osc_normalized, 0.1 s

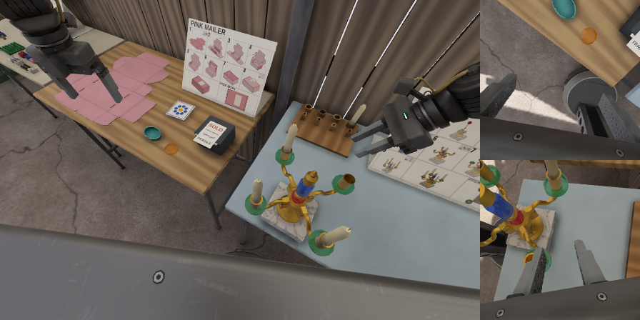R 443 -248 254, 1 55 -83, 100 -3 0, 39. L 474 421 315, 0 0 -100, 0 -100 0, 110. Base. Camera 119 8 634, 54 7 -84, 12 -99 0

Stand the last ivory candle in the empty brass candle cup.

[0.140, -0.058, -0.037, -0.012, 0.002, -0.236, 0.30, 0.000, 0.000, 0.000, 0.000, 0.000, 0.000, -1.00, 0.000, 0.000, 0.000]
